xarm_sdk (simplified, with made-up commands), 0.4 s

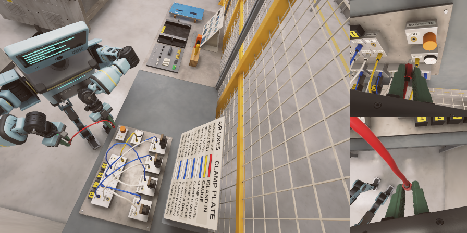R 483 -208 188, 16 14 -98, 68 -74 1, 15. L 539 14 181, 55 11 -83, -20 98 1, 15. Base. Camera 1045 -120 1062, -30 43 -85, 70 70 11
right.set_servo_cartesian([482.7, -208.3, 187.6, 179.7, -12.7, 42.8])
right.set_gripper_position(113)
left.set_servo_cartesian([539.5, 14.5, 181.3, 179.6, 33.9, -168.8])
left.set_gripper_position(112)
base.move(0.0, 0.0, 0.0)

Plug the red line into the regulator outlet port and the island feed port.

right.set_servo_cartesian([524.0, -229.3, 167.5, 179.5, -15.3, 39.4])
right.set_gripper_position(0)
left.set_servo_cartesian([554.2, 17.9, 128.8, 179.8, 34.8, -153.5])
left.set_gripper_position(2)
